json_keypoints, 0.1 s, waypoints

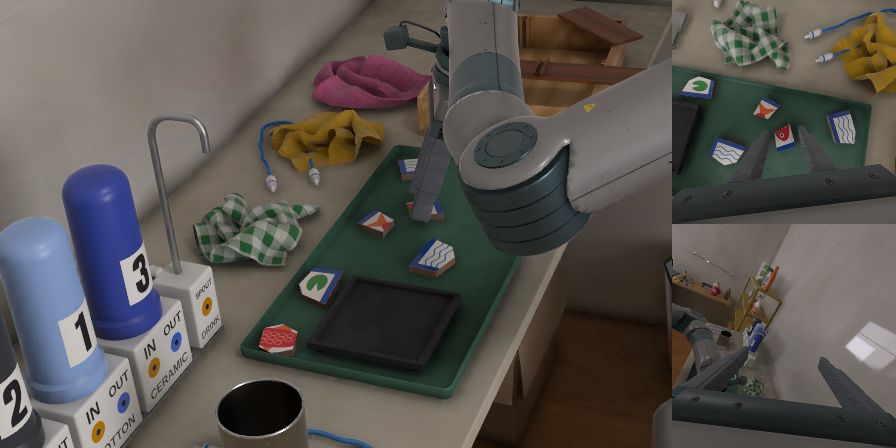R 544 -103 485, 67 72 -21, 73 -56 40, 128. L 592 39 26, 31 3 -95, 11 -99 0, 52. Base. Camera 430 1235 739, 19 -83 -52, -98 -17 -9
{"right": {"points": [463.9, -188.8, 509.7, 490.1, -61.4, 455.3, 597.5, -144.0, 514.8]}, "left": {"points": [554.5, 35.0, 139.9, 595.9, 3.3, 26.1, 587.6, 74.4, 25.8]}, "base": [0.0, 0.0, 0.000]}

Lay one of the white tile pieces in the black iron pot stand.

{"right": {"points": [464.3, -189.1, 509.5, 490.5, -61.7, 455.0, 597.9, -144.3, 514.7]}, "left": {"points": [553.8, 35.2, 133.9, 594.8, 3.6, 19.9, 587.8, 74.8, 20.1]}, "base": [0.5, 0.0, 0.001]}
